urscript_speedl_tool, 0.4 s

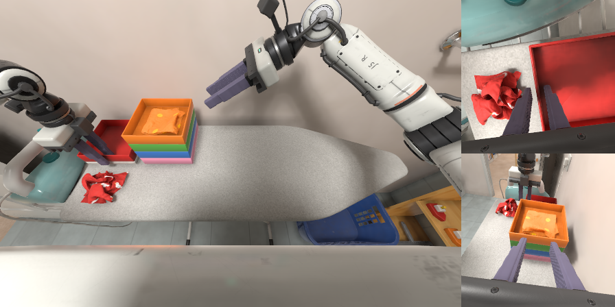R -50 244 356, -82 58 0, 0 0 100, 44. L -406 417 277, 0 100 -1, 0 1 100, 24. Base. Head 0 55. Camera 1343, 0 82 57, 100 0 0

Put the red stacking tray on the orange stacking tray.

speedl(in_tool([0.000, 0.000, 0.000, 0.00, 0.00, 0.00]), a=5) # right
rq_move(167) # right
speedl(in_tool([0.000, 0.000, -0.001, 0.00, 0.00, 0.00]), a=5) # left
rq_move(255) # left
set_base([0.000, 0.000, 0.000])
set_head([0.00, 0.00])
